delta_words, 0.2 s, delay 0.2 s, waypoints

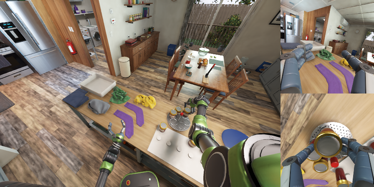R 497 821 565, 0 100 -1, 29 -1 -96, 64, tips 0 -39 145, 12 42 147, -12 42 147. L -198 721 364, -26 -17 95, 96 -11 24, 76, tips 0 47 145, 12 -46 147, -12 -47 147. Base. Camera 1834, 0 71 70, 100 0 0

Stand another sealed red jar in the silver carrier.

R down 25 tipaway 0 close 16t500514498i500487499m500486499 L right 0 tipaway 0 open 1t500500500i500500500m500500500 B499499500
